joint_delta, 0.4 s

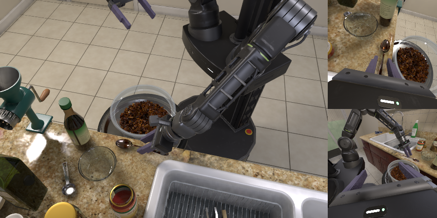R joints 80 41 90 107 4 75 85, 411 -119 235, -15 89 -43, 97 21 9, 110. L joints 20 27 3 100 27 33 92, 617 250 35, 44 -43 -79, -70 -71 -1, 32. Torso joints 572. Camera 794 661 810, -32 -52 -79, -85 53 0

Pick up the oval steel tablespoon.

L510494500506503505489500
